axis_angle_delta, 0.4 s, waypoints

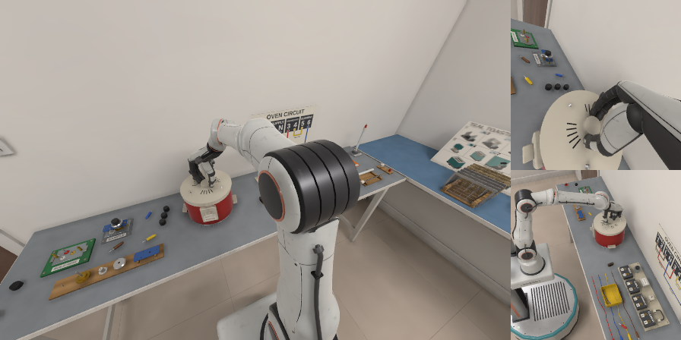R 639 111 175, -2 0 -100, 82 57 -2, 44, tips 21 32 177, 34 96 178, 9 97 178, -15 61 80, -31 60 73. Camera 21 124 682, 73 -30 -61, -38 -92 0

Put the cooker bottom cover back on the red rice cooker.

position: 0.0 0.0 0.0; gripper: 6.2; thumb: 0.0 -0.6 0.0; index: -0.1 1.1 0.0; middle: 0.0 1.3 0.0; ring: 0.0 -0.2 0.6; little: 0.0 -0.2 0.5
